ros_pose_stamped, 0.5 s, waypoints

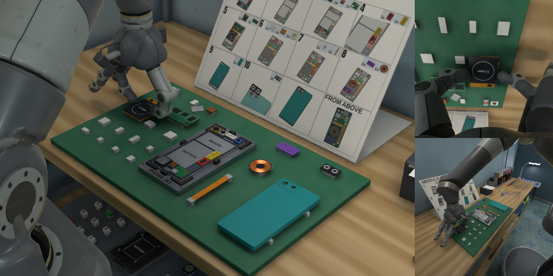R 529 421 27, 0 0 -100, -9 100 0, 51, tips 0 -38 160, 30 123 159, 0 36 162, -30 124 157. Base. Camera -72 -533 692, 52 65 -55, 77 -63 -2
pose: {position: {x: 0.5293, y: 0.4215, z: 0.0270}, orientation: {x: 0.044, y: -0.999, z: 0.000, w: 0.002}}
gripper: {position: 0.0505}
thumb: {thumb_x: 0.0000, thumb_y: -0.0382, thumb_z: 0.1600}
index: {index_x: 0.0303, index_y: 0.1227, index_z: 0.1588}
middle: {middle_x: 0.0000, middle_y: 0.0356, middle_z: 0.1624}
ring: {ring_x: -0.0303, ring_y: 0.1244, ring_z: 0.1573}
base: {forward: 0.0000, left: 0.0000, turn_left: 0.000}

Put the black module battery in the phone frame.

pose: {position: {x: 0.5293, y: 0.4216, z: 0.0257}, orientation: {x: 0.044, y: -0.999, z: 0.000, w: 0.001}}
gripper: {position: 0.0445}
thumb: {thumb_x: 0.0000, thumb_y: -0.0371, thumb_z: 0.1589}
index: {index_x: 0.0303, index_y: 0.1252, index_z: 0.1570}
middle: {middle_x: 0.0000, middle_y: 0.0316, middle_z: 0.1604}
ring: {ring_x: -0.0303, ring_y: 0.1249, ring_z: 0.1573}
base: {forward: -0.0001, left: 0.0000, turn_left: 0.000}
